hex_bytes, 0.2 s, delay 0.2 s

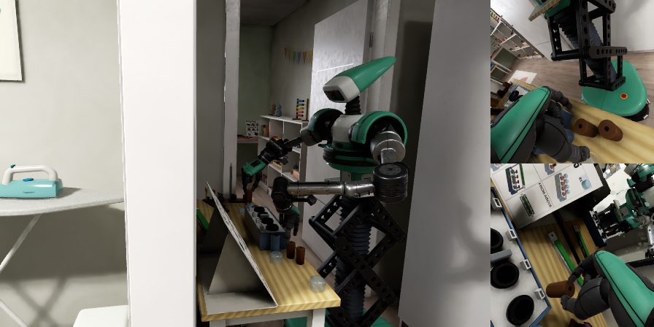R 28 383 1466, -16 96 21, -81 -1 -59, 14, tips 15 27 124, 16 66 125, 6 45 63, -10 42 56, -22 42 51. L 177 468 1149, 0 100 0, -43 0 -90, 48, tips 15 -3 125, 15 -90 125, 6 -43 74, -10 -40 66, -21 -39 60. Base. Camera 549, 0 18 98, 100 -3 0

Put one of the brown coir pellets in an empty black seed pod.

9837D58217E27F77C8FFB8008008008008008008008008008008008008008008008008008008008008007F1800800800800800800800800800800800800800800800800800800
